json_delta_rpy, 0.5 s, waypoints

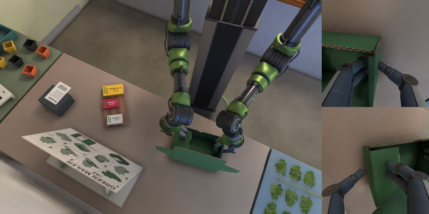R 473 -102 942, -1 30 -95, -1 95 30, 45, tips 0 -32 145, 12 31 147, -12 31 147. L 470 114 905, 19 -16 -97, 3 99 -16, 3, tips 0 11 144, 12 -9 146, -12 -8 146. Base. Camera 820 -75 1936, -42 -13 -90, -30 95 1

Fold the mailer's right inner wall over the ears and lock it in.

{"right": {"position": {"x": -0.1, "y": 4.9, "z": -4.8}, "rotation": {"roll": -15.4, "pitch": -0.3, "yaw": 0.1}, "thumb": {"thumb_x": 0.0, "thumb_y": -0.6, "thumb_z": 0.5}, "index": {"index_x": 0.0, "index_y": -0.1, "index_z": 0.5}, "middle": {"middle_x": 0.0, "middle_y": -0.6, "middle_z": 0.4}}, "left": {"position": {"x": -0.2, "y": 2.0, "z": -1.8}, "rotation": {"roll": -11.9, "pitch": 0.8, "yaw": -2.0}, "grip": 0.00, "thumb": {"thumb_x": 0.0, "thumb_y": -27.2, "thumb_z": -15.6}, "index": {"index_x": 0.0, "index_y": 24.0, "index_z": -13.4}, "middle": {"middle_x": 0.0, "middle_y": 26.9, "middle_z": -15.5}}}
